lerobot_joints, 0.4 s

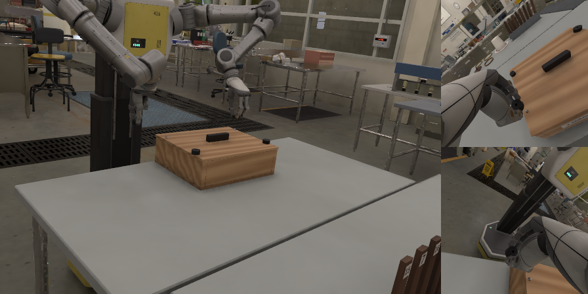R joints 83 60 -111 85 -46 79 42, 503 -262 177, -2 1 -100, -94 34 3, 20, tips 16 32 135, 26 68 135, 8 69 135, -11 46 60. L joints 91 57 -125 131 19 -62 124, 558 162 174, 2 0 -100, -100 1 -2, 20, tips 15 -31 134, 26 -68 135, 6 -67 135, -11 -46 60. Torso joints 796. Base. Camera 1680 -981 529, -69 66 -30, 67 74 10
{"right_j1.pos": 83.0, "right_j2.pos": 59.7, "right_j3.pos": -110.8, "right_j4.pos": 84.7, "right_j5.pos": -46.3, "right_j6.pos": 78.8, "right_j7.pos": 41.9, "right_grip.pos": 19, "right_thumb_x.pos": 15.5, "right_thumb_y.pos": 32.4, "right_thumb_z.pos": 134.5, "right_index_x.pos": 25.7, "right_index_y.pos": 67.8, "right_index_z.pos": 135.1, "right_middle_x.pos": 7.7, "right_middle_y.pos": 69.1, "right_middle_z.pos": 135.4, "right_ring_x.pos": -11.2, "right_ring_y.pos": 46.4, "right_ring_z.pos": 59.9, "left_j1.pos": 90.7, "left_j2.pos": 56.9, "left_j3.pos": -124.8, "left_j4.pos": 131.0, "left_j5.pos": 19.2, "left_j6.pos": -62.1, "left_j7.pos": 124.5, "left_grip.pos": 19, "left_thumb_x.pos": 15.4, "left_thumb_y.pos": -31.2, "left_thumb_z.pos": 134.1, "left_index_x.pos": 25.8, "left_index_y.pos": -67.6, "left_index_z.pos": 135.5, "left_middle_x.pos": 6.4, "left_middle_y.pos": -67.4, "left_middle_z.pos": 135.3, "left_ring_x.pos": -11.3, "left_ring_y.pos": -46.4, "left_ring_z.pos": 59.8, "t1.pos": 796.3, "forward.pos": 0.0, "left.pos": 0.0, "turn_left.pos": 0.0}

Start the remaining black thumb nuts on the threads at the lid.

{"right_j1.pos": 86.0, "right_j2.pos": 44.8, "right_j3.pos": -110.2, "right_j4.pos": 75.3, "right_j5.pos": -47.7, "right_j6.pos": 84.9, "right_j7.pos": 35.8, "right_grip.pos": 5, "right_thumb_x.pos": 12.5, "right_thumb_y.pos": 48.4, "right_thumb_z.pos": 129.5, "right_index_x.pos": 24.7, "right_index_y.pos": 60.8, "right_index_z.pos": 133.1, "right_middle_x.pos": 6.7, "right_middle_y.pos": 61.1, "right_middle_z.pos": 132.4, "right_ring_x.pos": -11.1, "right_ring_y.pos": 45.6, "right_ring_z.pos": 60.5, "left_j1.pos": 90.8, "left_j2.pos": 56.8, "left_j3.pos": -124.8, "left_j4.pos": 131.0, "left_j5.pos": 19.3, "left_j6.pos": -62.1, "left_j7.pos": 124.4, "left_grip.pos": 5, "left_thumb_x.pos": 17.4, "left_thumb_y.pos": -45.6, "left_thumb_z.pos": 130.1, "left_index_x.pos": 24.2, "left_index_y.pos": -58.6, "left_index_z.pos": 132.5, "left_middle_x.pos": 6.2, "left_middle_y.pos": -61.4, "left_middle_z.pos": 132.9, "left_ring_x.pos": -11.3, "left_ring_y.pos": -46.1, "left_ring_z.pos": 60.2, "t1.pos": 796.5, "forward.pos": 0.2, "left.pos": 0.0, "turn_left.pos": 0.0}
